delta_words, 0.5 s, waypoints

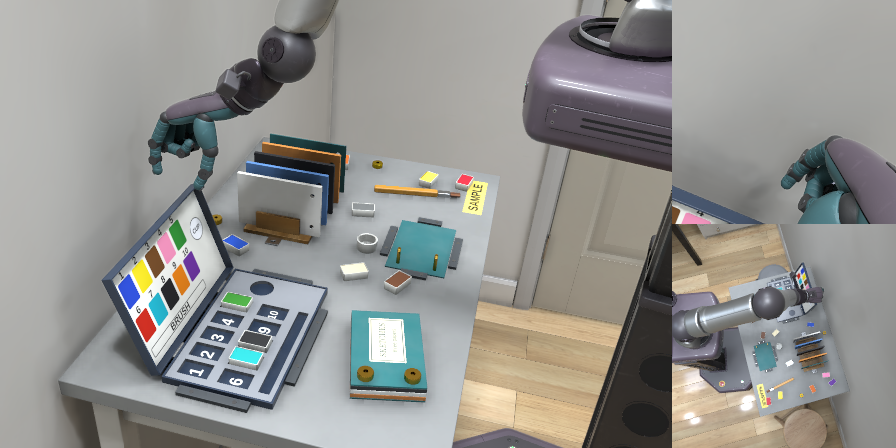R -203 505 899, -21 96 -17, -93 -14 35, 34, tips 15 14 125, 15 81 126, 7 44 74, -10 40 66, -22 39 60. Base. Camera 705, 2 54 84, 100 -4 0

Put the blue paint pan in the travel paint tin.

R right 57 down 109 away 95 tipaway 13 cw 18 tipright 16 open 1t500500500i500500500m500500500r500500500l500500499 B500500500
